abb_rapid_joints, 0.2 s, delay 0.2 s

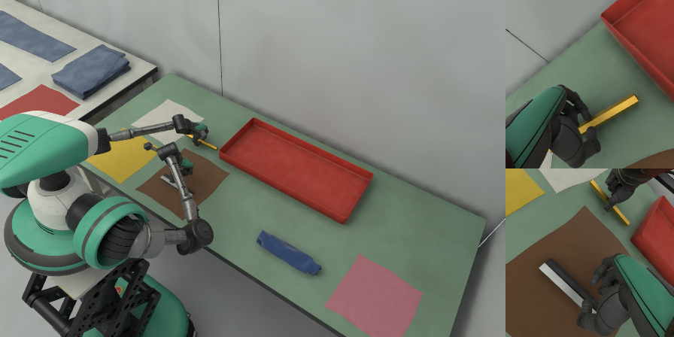R joints 49 19 -54 103 31 -96 47, 459 -6 49, -28 -4 -96, 94 17 -29, 15, tips 17 26 106, 17 68 108, 6 44 74, -10 40 66, -21 39 59. L joints 68 8 -62 45 28 -56 47, 709 83 9, 2 -1 -100, -99 -12 -2, 5, tips 18 -32 107, 18 -59 108, 6 -45 62, -10 -43 55, -22 -42 51. Torso joints 253. Base. Camera -198 -805 1274, 55 36 -76, 58 -82 3
T_ROB_R: MoveAbsJ [48.6,19.2,-54.2,103.0,31.2,-96.5,47.3], vmax, fine, tool0;
T_ROB_R: g_MoveTo 14.5;
T_ROB_R: Set_thumb [17.2,26.0,106.2];
T_ROB_R: Set_index [17.1,67.6,108.2];
T_ROB_R: Set_middle [6.4,43.5,74.0];
T_ROB_R: Set_ring [-9.6,40.4,65.9];
T_ROB_R: Set_little [-21.1,38.9,59.3];
T_ROB_L: MoveAbsJ [68.4,8.0,-61.8,44.7,27.6,-56.2,47.2], vmax, fine, tool0;
T_ROB_L: g_MoveTo 4.5;
T_ROB_L: Set_thumb [17.6,-32.3,106.8];
T_ROB_L: Set_index [18.1,-58.9,108.2];
T_ROB_L: Set_middle [6.4,-44.7,62.3];
T_ROB_L: Set_ring [-10.0,-43.1,55.5];
T_ROB_L: Set_little [-22.1,-41.7,50.6];
Set_torso [252.8];
Set_base [0.0,0.0,0.0];

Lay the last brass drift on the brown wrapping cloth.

T_ROB_R: MoveAbsJ [46.0,30.4,-50.6,112.6,38.4,-90.0,33.0], vmax, fine, tool0;
T_ROB_R: g_MoveTo 14.6;
T_ROB_R: Set_thumb [17.1,25.9,106.2];
T_ROB_R: Set_index [17.2,66.7,108.0];
T_ROB_R: Set_middle [6.4,43.6,74.1];
T_ROB_R: Set_ring [-9.7,40.6,65.8];
T_ROB_R: Set_little [-20.9,38.9,59.3];
T_ROB_L: MoveAbsJ [68.7,8.3,-61.6,45.6,27.8,-57.1,47.2], vmax, fine, tool0;
T_ROB_L: g_MoveTo 0.0;
T_ROB_L: Set_thumb [17.1,-38.4,103.0];
T_ROB_L: Set_index [20.0,-48.5,101.4];
T_ROB_L: Set_middle [6.4,-44.7,62.2];
T_ROB_L: Set_ring [-10.1,-43.3,55.1];
T_ROB_L: Set_little [-21.6,-41.7,51.0];
Set_base [-0.1,-0.1,0.0];
